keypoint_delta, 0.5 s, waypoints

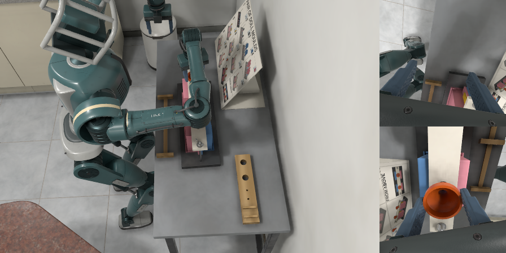R -43 1172 1007, 0 100 -1, -95 0 -32, 55. L -183 1136 1238, 0 100 0, 100 0 1, 80. Base. Camera 1378, -4 84 55, 100 5 0

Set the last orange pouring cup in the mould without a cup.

R500517500490499497509499504
